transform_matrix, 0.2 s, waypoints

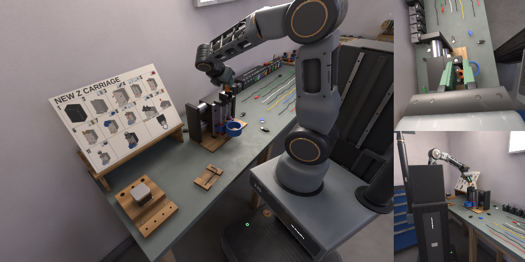R 79 -401 307, -66 -23 -71, -32 95 0, 18. Base. Camera 509 241 637, -30 -74 -61, -90 43 -8
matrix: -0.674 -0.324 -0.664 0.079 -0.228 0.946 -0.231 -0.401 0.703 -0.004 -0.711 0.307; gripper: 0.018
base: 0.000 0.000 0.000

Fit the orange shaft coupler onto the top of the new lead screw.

matrix: -0.673 -0.326 -0.664 0.087 -0.227 0.945 -0.235 -0.413 0.704 -0.007 -0.710 0.301; gripper: 0.000
